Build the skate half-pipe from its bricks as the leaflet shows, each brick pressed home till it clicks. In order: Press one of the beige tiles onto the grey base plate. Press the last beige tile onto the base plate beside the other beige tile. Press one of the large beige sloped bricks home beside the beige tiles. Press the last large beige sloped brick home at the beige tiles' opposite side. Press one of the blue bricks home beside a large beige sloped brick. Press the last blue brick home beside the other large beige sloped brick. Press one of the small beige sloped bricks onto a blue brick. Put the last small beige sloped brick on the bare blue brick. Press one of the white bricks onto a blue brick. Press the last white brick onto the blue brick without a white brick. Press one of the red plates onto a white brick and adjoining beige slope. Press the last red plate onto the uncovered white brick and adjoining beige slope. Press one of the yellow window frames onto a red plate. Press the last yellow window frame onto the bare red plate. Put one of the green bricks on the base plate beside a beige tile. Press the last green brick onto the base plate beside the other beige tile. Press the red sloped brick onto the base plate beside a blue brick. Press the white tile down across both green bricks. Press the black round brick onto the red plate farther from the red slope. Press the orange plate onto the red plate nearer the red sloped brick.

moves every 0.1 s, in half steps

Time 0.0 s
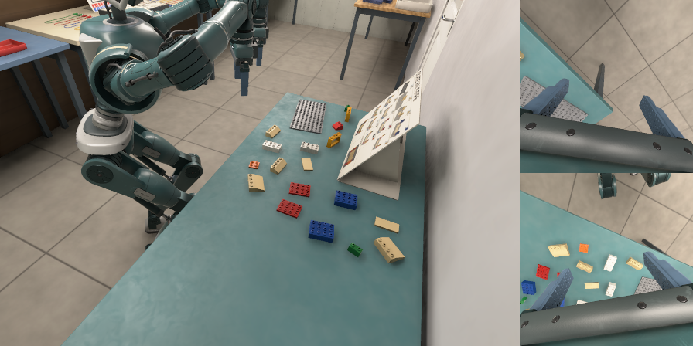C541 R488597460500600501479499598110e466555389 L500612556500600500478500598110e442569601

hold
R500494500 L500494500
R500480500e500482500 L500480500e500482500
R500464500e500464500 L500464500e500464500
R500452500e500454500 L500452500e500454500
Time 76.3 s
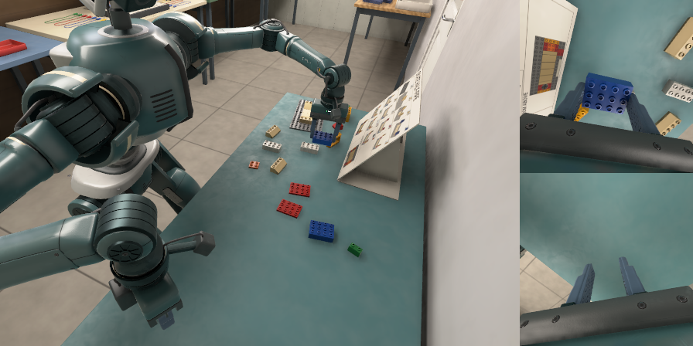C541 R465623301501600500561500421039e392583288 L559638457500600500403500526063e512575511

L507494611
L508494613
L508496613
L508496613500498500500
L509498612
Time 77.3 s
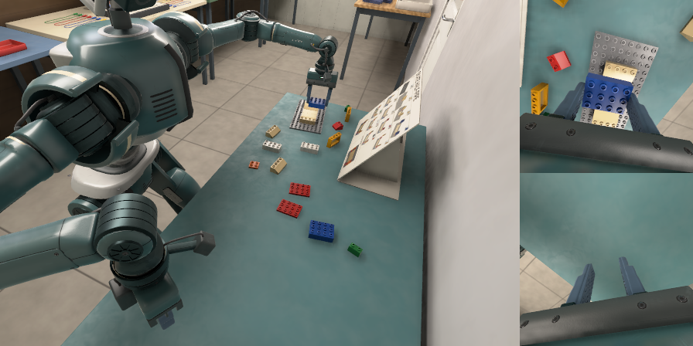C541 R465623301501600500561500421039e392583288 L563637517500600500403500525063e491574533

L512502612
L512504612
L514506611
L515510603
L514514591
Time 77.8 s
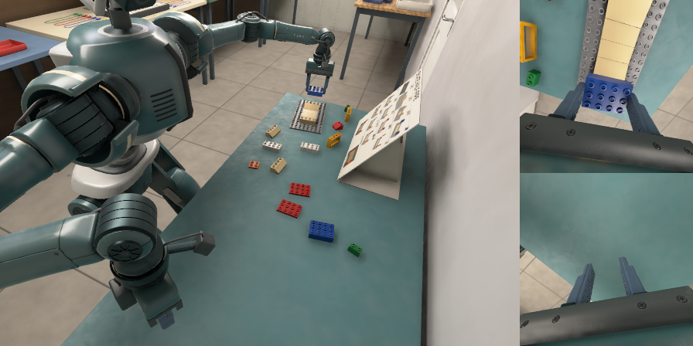C541 R465623301501600500561500421039e392582288 L565639545500600499403500524063e492575533

L510528565
L506544535
L504558512
L502560503
L500538500
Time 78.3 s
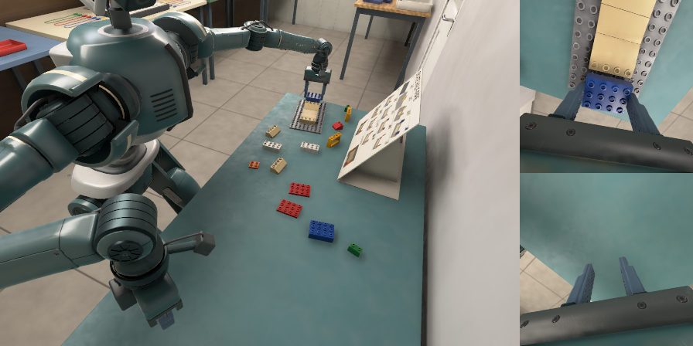C541 R465623301501600500561500421039e392582288 L566651553500600500403500524063e497581528

hold
hold
L502500499
hold
L500504497
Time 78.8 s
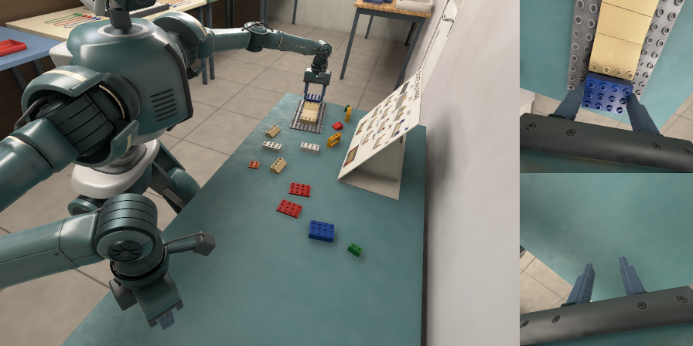C541 R465623301501600500561500421039e392582288 L566652552500600500403500524063e497582528

L500510493
L500514493500502503500
L501512494
L500514497500500500500
L500520500
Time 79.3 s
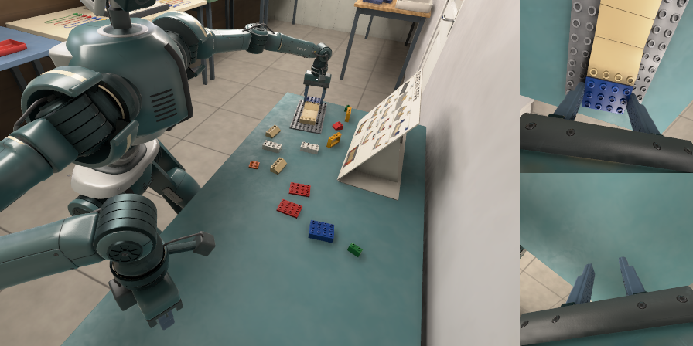C541 R465623301501600500561500421039e392582288 L567654551499600500403499525063e498583527

L500530500
L500538500
L500542500
hold
L500526500
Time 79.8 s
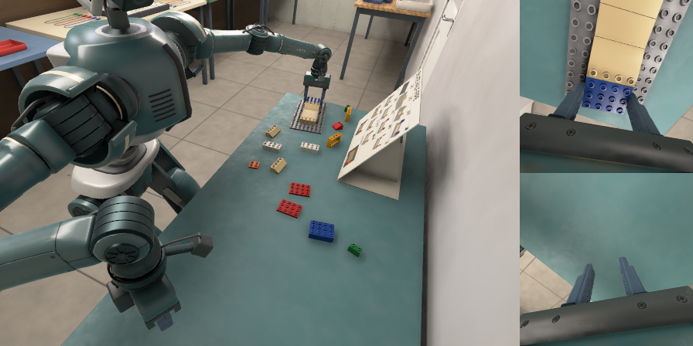C541 R465623300501600500561500421039e392582288 L567655551500600500403500525063e499584526

L500510500
L500502500
L500500500
hold
hold
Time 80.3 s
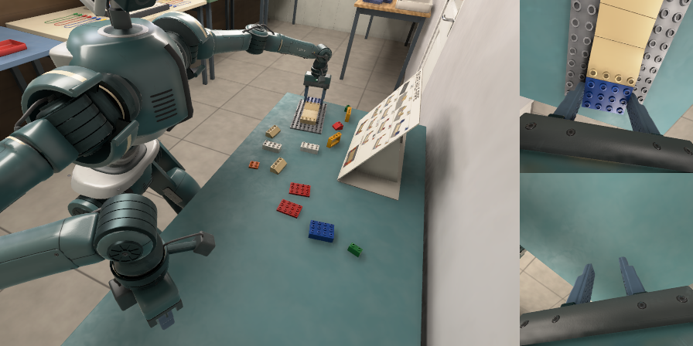C541 R465623301501600500561500421039e392583288 L567655551500600500403500525063e498583527

L497500500501500502510
L497500500501500502508
hold
hold
hold
hold
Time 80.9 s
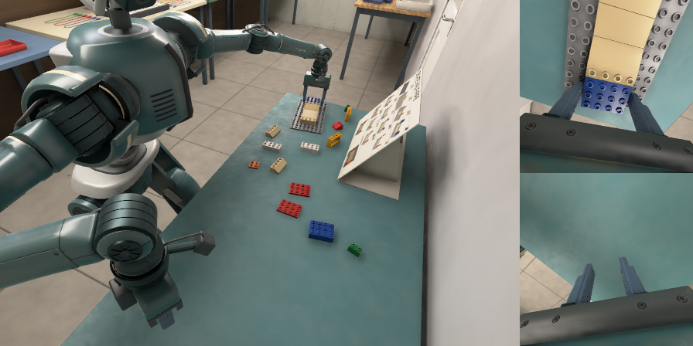C541 R465623301501600500561500421039e392582288 L566655551499600501403499525071e498583527

L501472502
L500446497499500498511
L498444480
L495462459
L492478431
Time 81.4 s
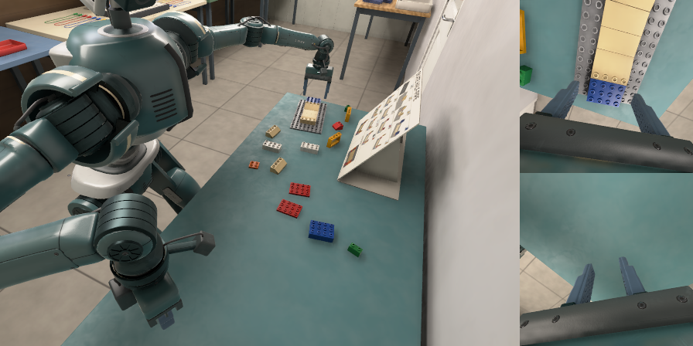C541 R465623301501600500561500421039e392582288 L566644545500600500403500525082e494578531

L489488409e481484518
L487492396e491484511
L487494393498498501500
L487494393
L487496393
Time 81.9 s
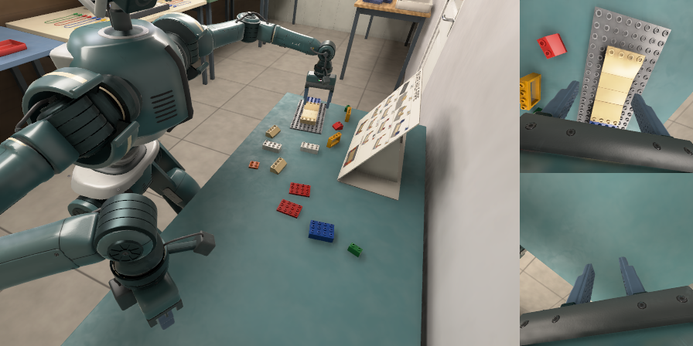C541 R465623301501600500561500421039e392583288 L563643518500600500403500524082e491575533

L489496392
L489498392
L486500392
L485500395
L487498393
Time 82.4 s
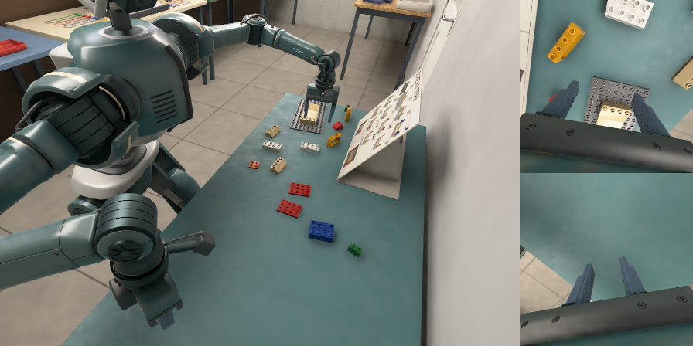C541 R465623301501600500561500421039e392583288 L560642489500600500403500524082e497576529

L489498392
L487500393500498500500e541494458
L487500393
L487500393
L486502392
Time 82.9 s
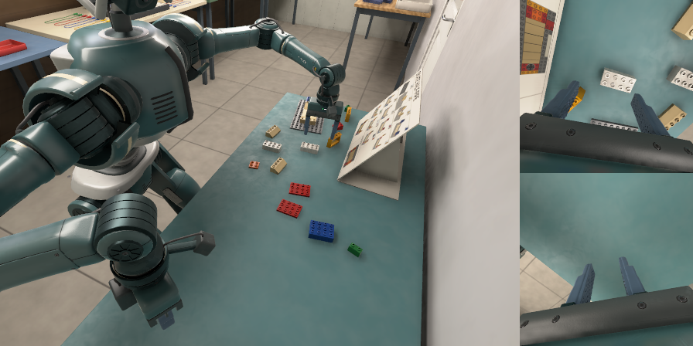C541 R465623301501600500561499421039e392584287 L558642464500600501403500523082e507575517

L487502393
L488502395
L488502395
L487502393
L487504393
